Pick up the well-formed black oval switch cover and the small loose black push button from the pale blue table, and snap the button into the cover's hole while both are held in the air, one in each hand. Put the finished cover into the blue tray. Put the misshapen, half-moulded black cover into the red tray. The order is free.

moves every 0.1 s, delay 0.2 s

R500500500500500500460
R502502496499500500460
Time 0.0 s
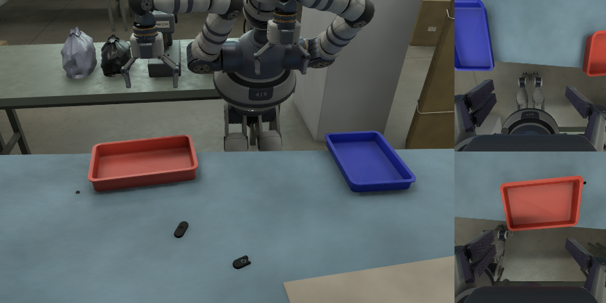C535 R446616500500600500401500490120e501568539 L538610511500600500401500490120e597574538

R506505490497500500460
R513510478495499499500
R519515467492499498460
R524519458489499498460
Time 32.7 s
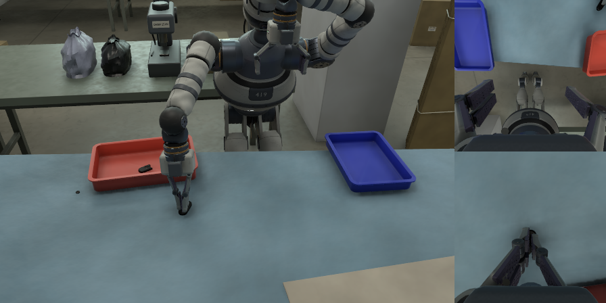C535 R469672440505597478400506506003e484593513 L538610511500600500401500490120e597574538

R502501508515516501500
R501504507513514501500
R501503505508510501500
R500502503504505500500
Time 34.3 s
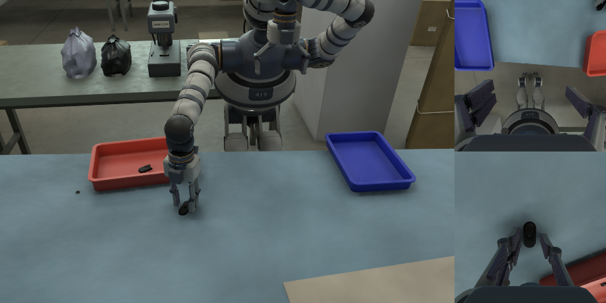C535 R471675443500600501406500533038e482607508 L538610511500600500401500490120e597574538

hold
hold
R500501500500500500481
hold
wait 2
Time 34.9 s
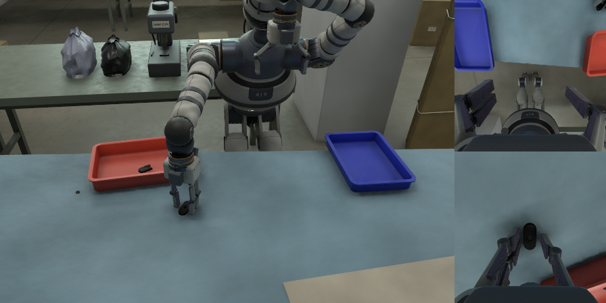C535 R471676443500600500406500533038e482607508 L538610511500600500401500490120e597574538

hold
hold
hold
R500501500500500500492
hold
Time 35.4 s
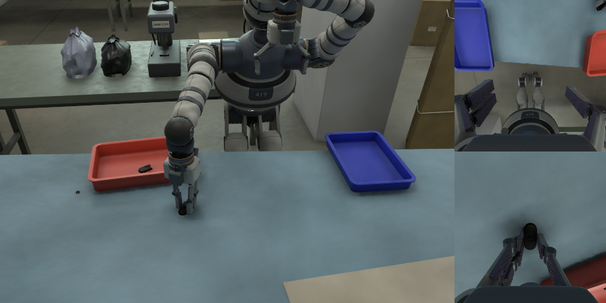C535 R471676443500600500406500533025e482607508 L538610511500600500401500490120e597574538

hold
hold
Re494496501
Re488493502
Re485493502
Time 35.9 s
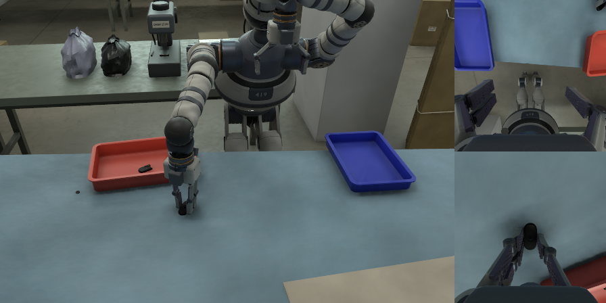C535 R471676443500600500406500533024e482606508 L538610511500600500401500490120e597574538

Re486494500
Re486495500
Re468493502
Re467497502
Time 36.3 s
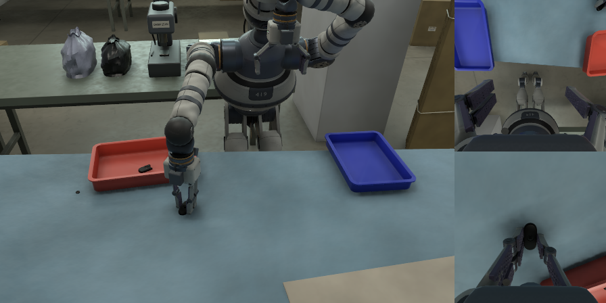C535 R471676443499600500406499533024e479605508 L538610511500600500401500490120e597574538

Re476502501
Re483504501
Re483505501
Re484506501
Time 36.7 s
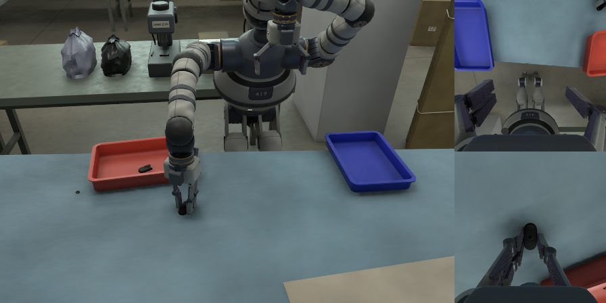C535 R471676443500600500405499533024e469605509 L539610511500600500401500490120e597574538

Re485507500
Re486508501
Re486510501
Re489508501
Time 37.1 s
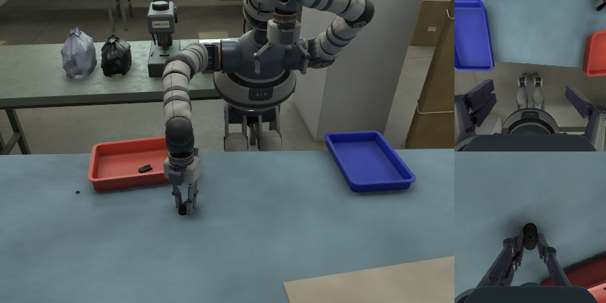C535 R471676443500600500406500533024e464607509 L538610511500600500401500490120e597574538

Re489508501
Re479524500 Le500500499
Re476529501
Re480530500
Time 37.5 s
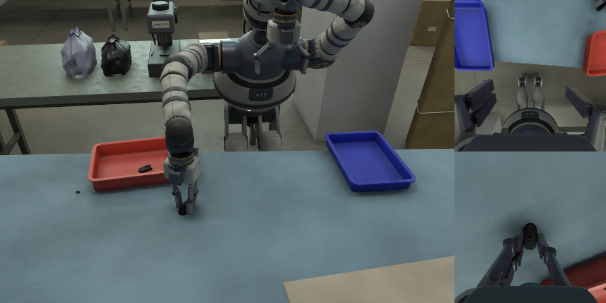C535 R472676443500600500405500532024e462609509 L538610511500600500401500490120e597574538

R494500498e490521500 L498501497500500501460
R499499500 L495502493498499503460
R500496500500501500500 L490505485496498507460
R500492500 L483508475494496511500
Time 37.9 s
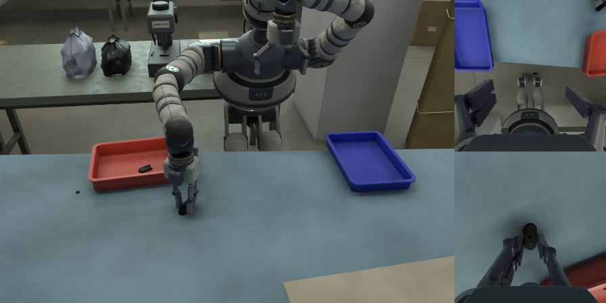C535 R471676443500600500406500533024e457617509 L537611509497600498401497489120e597575537

R501489502500501499500 L478511467492495515460
R503486503501502498500 L475512463490495517467
R504484506501503497500 L474511462490495518500
R506481508502504496500 L474510462490495519500e508516489
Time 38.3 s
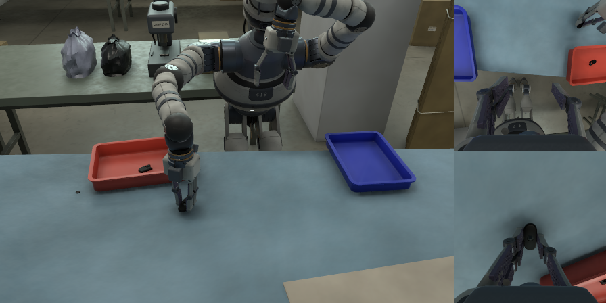C535 R471672443501600500406501535024e456615509 L530615498481598489403480485077e598578535

R506479510502505495500 L475508462489495519500e510518489
R508477512503505494500 L477505463489495519500e510518490
R510476514503506493500 L478503464489496519500
R510477515503507493500 L479501465489496519500
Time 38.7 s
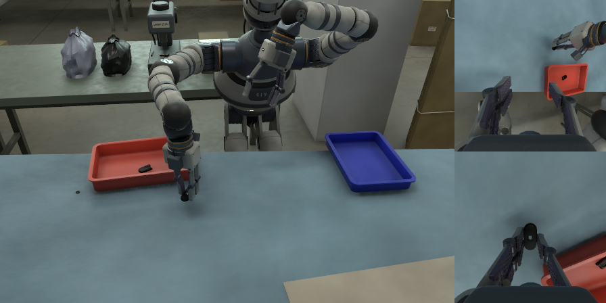C535 R474662448508600502409507541024e453610511 L519618482457586473414452483070e600584530

R511477515503507492500 L480500466488497520500
R511476516503507492500 L481499467488497520500
R511476516503507492500 L483498470489498519500
R511476515503506493500 L485496474489499519500e509521492
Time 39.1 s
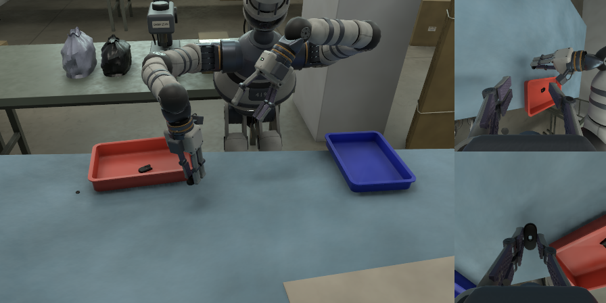C535 R478653454519598504415514550024e447606514 L511618468439568460429430489070e602591527

R510477515503506492500 L487495476489499519500e510524492
R511477515503507492500 L489493478489500519500e509521494
R510477515503507492500 L489492481488501519500e507521494
R511476515503507493500 L490492484488501519500
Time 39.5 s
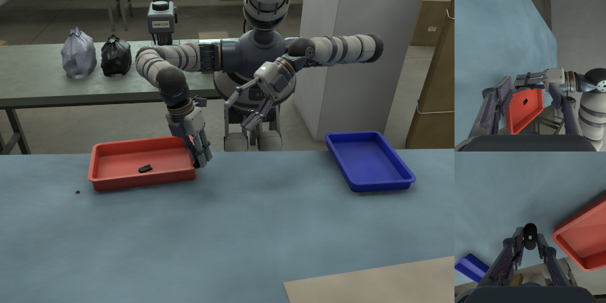C535 R482645459528596505421520557024e442603518 L507616460427548452446416498070e605599524

R511476515503507493500 L493492487489501519500
R511477515503507493500 L495492492490503519500
R511476515503506492500e490498508 L497492496489504519500
R511476515503506492500e491497507 L498492499489505519500
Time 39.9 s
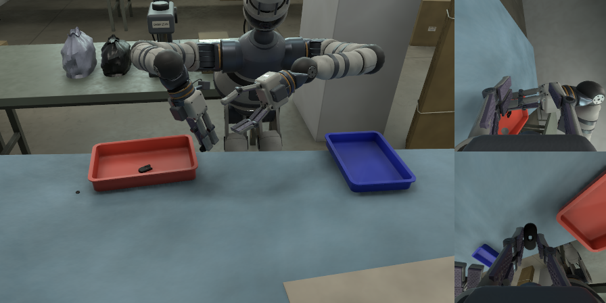C535 R486635465537593505429525565024e438600521 L503613455417521449468406512070e607607522

R510477515503507493500e491497508 L499492502489505518500e504512499
R511476515503507493500 L501493505489506518500
R511476515503506492500 L503493510489507517500
R511476515503506492500 L506496515490508517500
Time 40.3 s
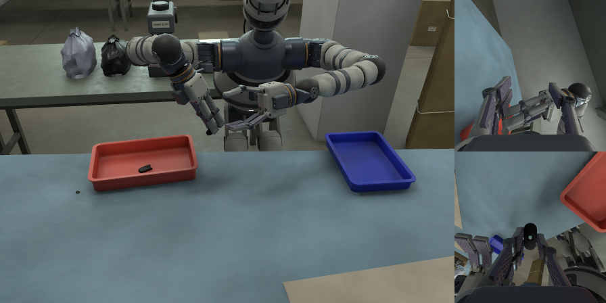C535 R490626471546589504438529573024e435599525 L503610455412493453493404528070e608612521

R511476515502507492500 L507497519491508517500
R511476515502507493500 L508497522491509517500
R510477515503507493500e493499507 L509498523490510517500
R510477515503506493500e494501505 L511500525490511516500
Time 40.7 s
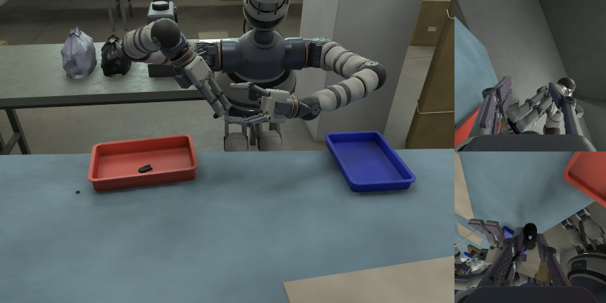C535 R495615478556583501450533580024e431597529 L506608464412464468521411541070e611620521

R510477514503506492500e494501505 L513503528491511515500
R511476515502506492500 L516504532491512515500
R511477514502506493500 L518505534491513515500
R509479513502506494500 L518506535491513515500e501522502
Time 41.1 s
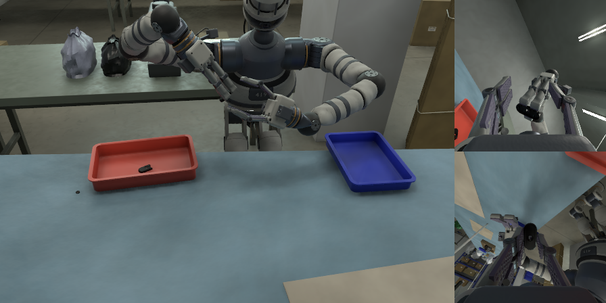C535 R499607483563578499459535584024e429596531 L510609473417446483541422546070e612627522

R508482511502505494500 L514503531492511514500
R506485509502504495500 L507498525494509511500
R505489507502503496500 L497491517496507507500
R503492505501502497500 L488485510498504504500
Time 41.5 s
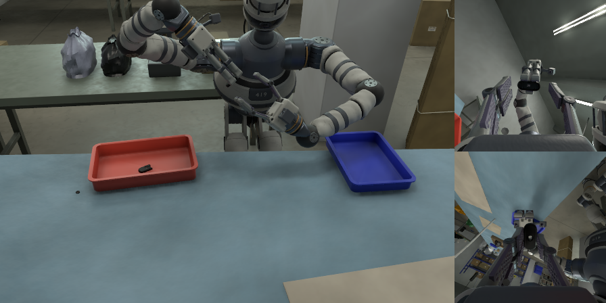C535 R502599488569572496469535588024e427595534 L516610486428431502562437546070e612634522

R502496503 L483483505
R501498501500501499500 L484484502
L488488501
R500500500500500500500 L493493500
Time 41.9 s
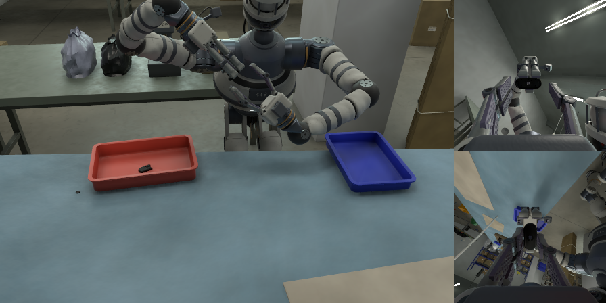C535 R503597489570571495471535589024e427594535 L510604488430429505565439545070e607632520

L496496500
hold
hold
hold
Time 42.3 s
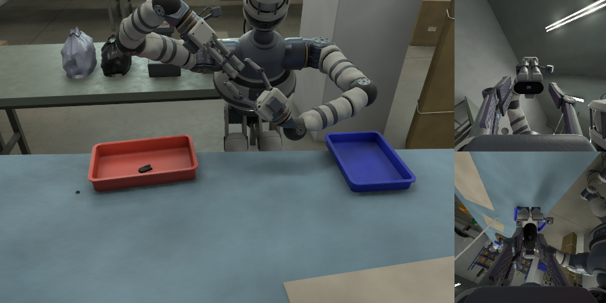C535 R503597489570571495471535589024e427594535 L508602488430429505565439545070e606631520

L500500500500500500460
L500500500499500500460
L500500500499500500460
L500500500500500500500
L501499501500500500460
R499501499 L501499501500500500490
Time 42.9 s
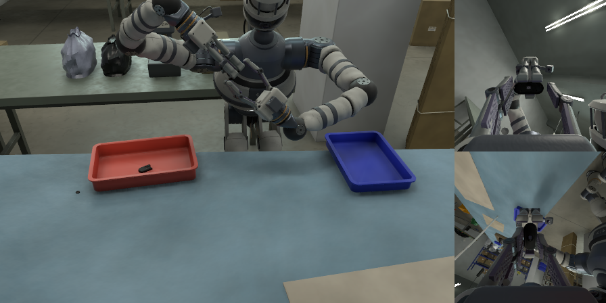C535 R503597489571571495471535589024e427594535 L508602488429430505564439546054e606631520

L501499501500500500490
L500499501500501501490
hold
L501499501
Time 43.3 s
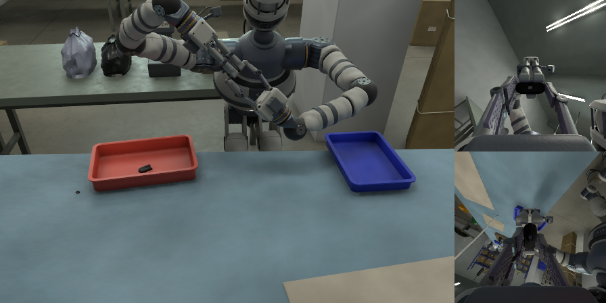C535 R503597489571570495471535589024e427594534 L508602488429430505564438546053e606631520

L501499501500500500500
hold
hold
R500500500500500500500
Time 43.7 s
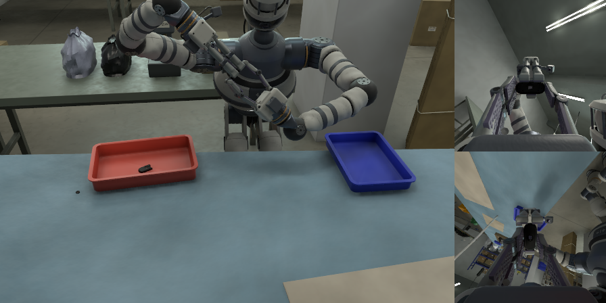C535 R503597489571570495471535589024e427594534 L508602488429430505564438546053e606631520

hold
hold
hold
R500500500
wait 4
R500500500500500500511
hold
hold
hold
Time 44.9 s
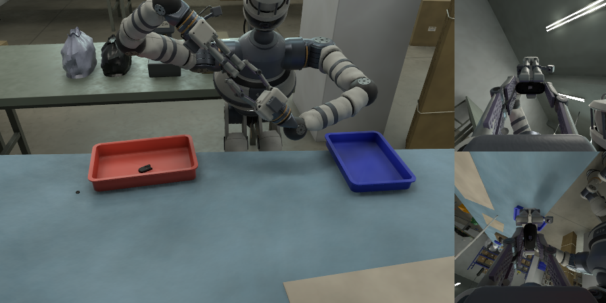C535 R503597489571570495471535589024e427594535 L508602488429430505564438545053e606631520

hold
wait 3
R495497499
R489494499500500501471
R479494498499500503500
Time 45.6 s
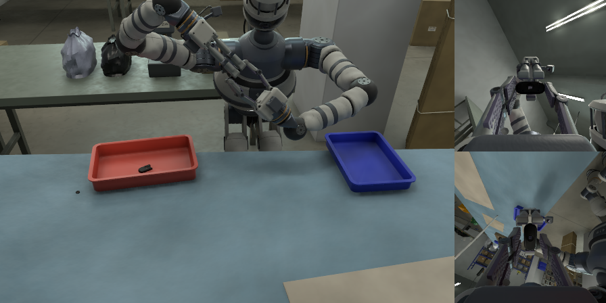C535 R503596489571570495471535589036e427594535 L508602488429430505565439545053e606631520

R470499496498499506500
R460510492497497509500
R454520489496496512500
R450528487495495515500
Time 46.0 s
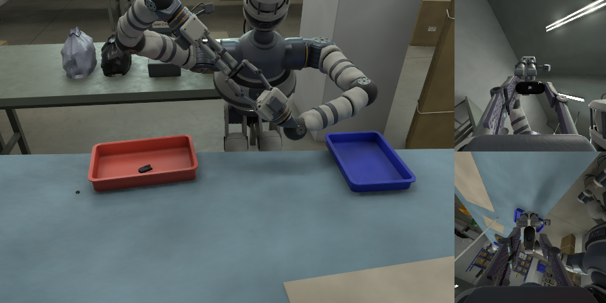C535 R492596487566575495467535588022e425594536 L508602488429430505564439545053e606631520

R449531486494495516500e493510502
R448533486494495516500
R447533486495496516500
R447533486495496516500
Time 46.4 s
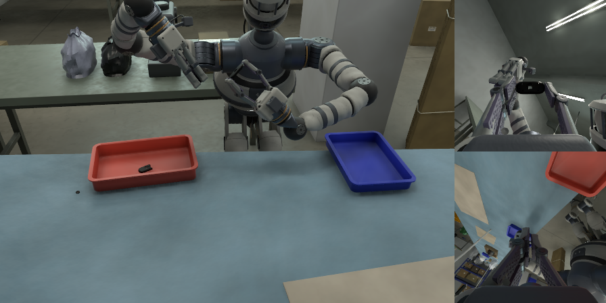C535 R475606483553584493456535583003e422597538 L508602488429430505564439545053e606630520

R447532486495495517500
R448532485494495517500
R448532485494495517500
R448532486494495516500e493512503
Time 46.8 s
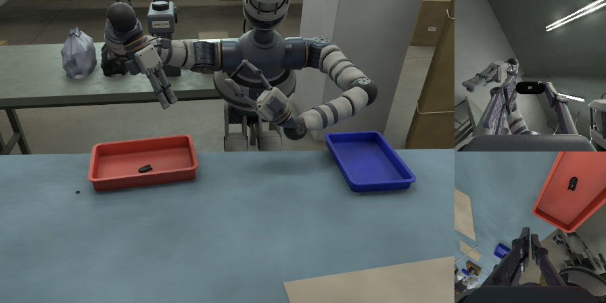C535 R454619477536593490444530577003e419600540 L508602488429430505564439545053e606631520

R447532486495496516500e493513505
R448532485494496516500e493513504
R448531485494495516500
R447532485494495517500
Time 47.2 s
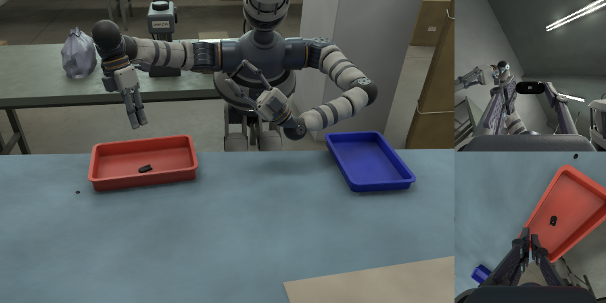C535 R434631471518597484434524572003e417605541 L508602488429430505564439545053e606631520

R447531486494495516500
R447531485494495517500
R448531486494495516500
R449531486493496516500
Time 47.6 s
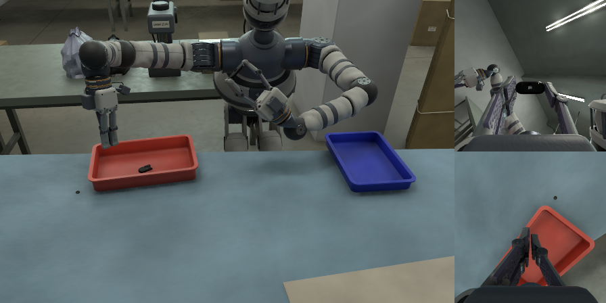C535 R411645465497597477425513564003e415609542 L508602488429430505564439545053e606631520

R451531487494496515500
R460532489495496513500
R471531491496497509500
R484530495497499506500
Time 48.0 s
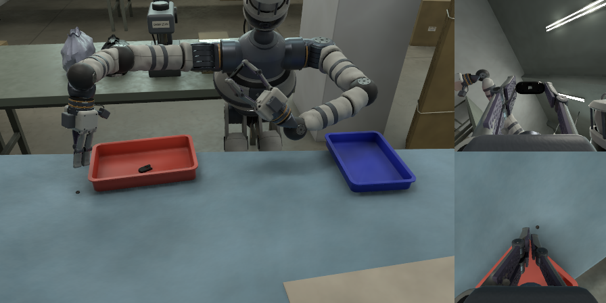C535 R394656460482594470420503560003e414613543 L508602488429430505564438545053e606631520

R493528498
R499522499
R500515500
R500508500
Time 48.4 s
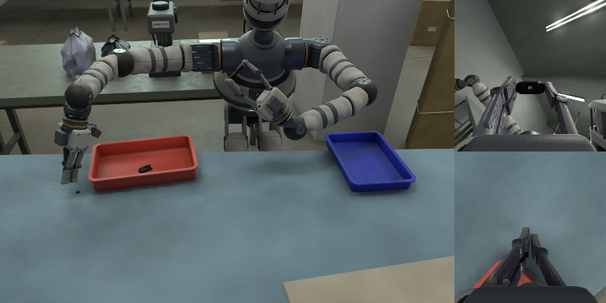C535 R388667458476592468419500559003e413617543 L508602488429430505564439545053e606631520

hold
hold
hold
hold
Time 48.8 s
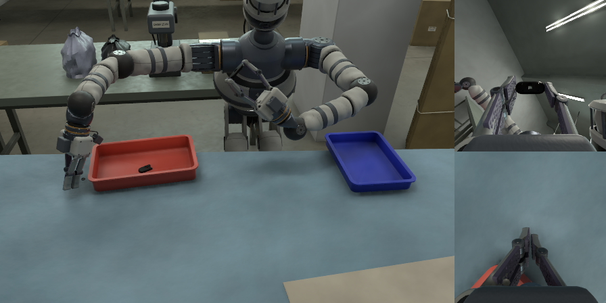C535 R388670458476591467419500559003e413617544 L508602488429430505565439545053e606631520

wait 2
R500500501500502499517
R500500503501505498500
R500500505502510496500e501501497
R500500507502514495500e502501496
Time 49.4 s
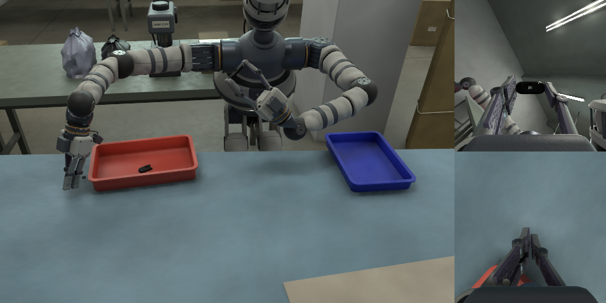C535 R388670459476592468421501561003e413617544 L508602488429430505565439545053e606631520

R500500508502517494500e502500495
R499499509503518493500e503498494
R500500510503519493500e504498493
R500500510503519493500e504498493
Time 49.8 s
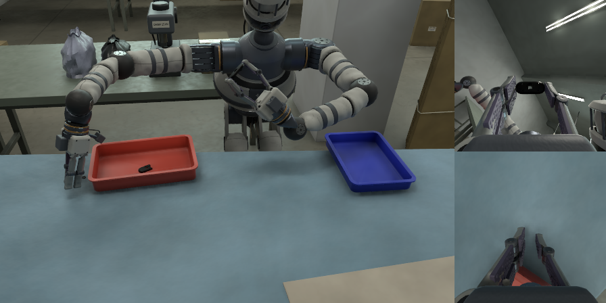C535 R388670462478595477438505579020e414617542 L508602488429430505565439545053e606631520

R500500510503519493500e504498493
R500500510503518493500e503499493
R501501510503518493500
R501501511503519493500
